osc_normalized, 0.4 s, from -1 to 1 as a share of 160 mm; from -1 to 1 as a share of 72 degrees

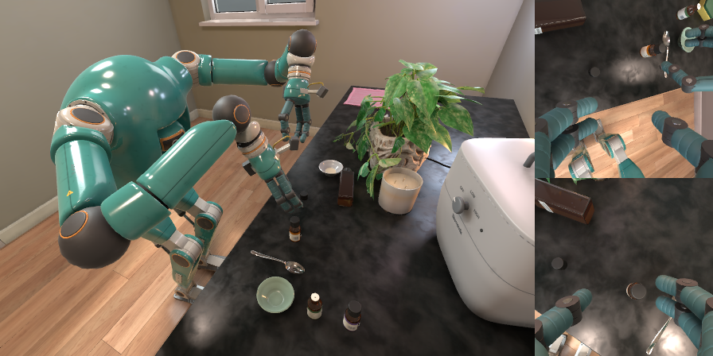R 562 -178 133, 42 13 -90, 41 -91 6, 63, tips 0 -41 145, 12 39 146, -12 40 147. L 533 -4 189, -1 -51 -86, -33 -81 48, 54, tips 0 37 146, 12 -34 147, -12 -34 147. Camera 675 -627 552, -27 74 -62, 96 28 -8

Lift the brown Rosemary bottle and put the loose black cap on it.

[-0.008, -0.582, 0.033, 0.059, -0.143, -0.033, -0.01, 0.000, 0.000, 0.000, 0.000, 0.000, 0.000, 0.000, 0.000, 0.000, 0.132, -0.128, -0.294, 0.125, 0.069, 0.151, 0.13, 0.000, 0.000, 0.000, 0.000, 0.000, 0.000, 0.000, 0.000, 0.000]
